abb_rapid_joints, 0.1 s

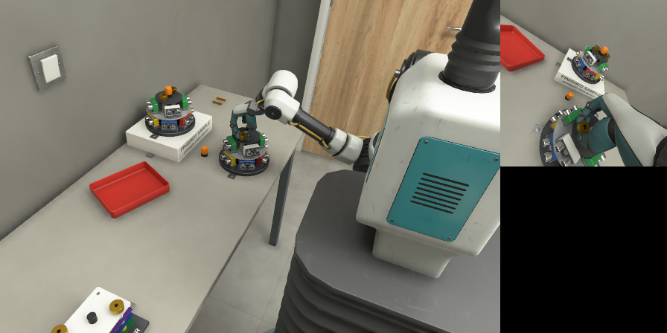R joints 2 26 122 12 -86 27, 433 -344 116, 0 0 -100, 96 -27 0, 13, tips 9 33 123, 25 59 124, 8 65 125, -10 43 56, -22 42 51. Torso joints 378. Base. Camera 107 518 737, 25 -74 -63, -92 -38 7
MoveAbsJ [1.9,26.2,121.5,12.1,-86.0,27.1], vmax, fine, tool0;
g_MoveTo 13.4;
Set_thumb [9.0,33.3,123.3];
Set_index [24.6,58.9,124.3];
Set_middle [8.2,64.6,125.1];
Set_ring [-9.9,43.0,55.9];
Set_little [-21.7,41.5,51.1];
Set_torso [377.8];
Set_base [0.0,0.0,0.0];

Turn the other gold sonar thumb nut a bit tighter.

MoveAbsJ [3.5,22.2,120.6,5.7,-88.8,29.9], vmax, fine, tool0;
g_MoveTo 0.0;
Set_thumb [27.0,71.6,103.1];
Set_index [20.8,45.7,118.9];
Set_middle [4.7,41.8,114.2];
Set_ring [-10.0,43.3,55.6];
Set_little [-21.1,40.7,51.8];
